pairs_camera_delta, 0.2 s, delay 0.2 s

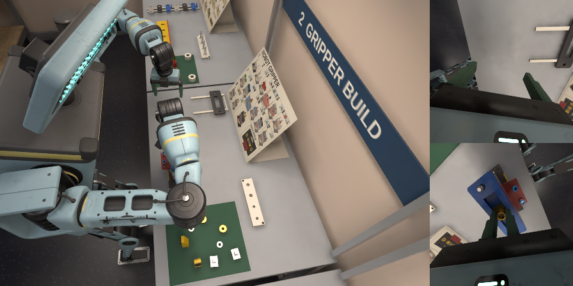R -143 18 992, -3 57 82, -98 -16 7, 18. L -204 -218 1173, -3 57 82, 100 7 -2, 102. Base. Camera 971, 3 -57 -82

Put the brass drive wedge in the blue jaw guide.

R: position x=+0 y=+3 z=+4 grip=+14 | L: position x=+0 y=+0 z=+0 | base forward=+0 left=+0 turn_left=+0.0
